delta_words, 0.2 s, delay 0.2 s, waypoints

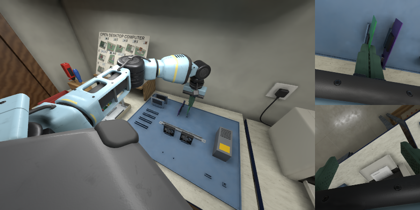R 402 109 -229, 0 100 0, -66 0 75, 110. L 197 406 471, 0 100 0, -87 0 50, 0. Base. Head 49 41. Camera 509, 0 66 75, 100 0 0

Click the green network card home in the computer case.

R right 0 tipaway 0 L left 8 up 25 tipaway 0 close 1 B500500500 E499500
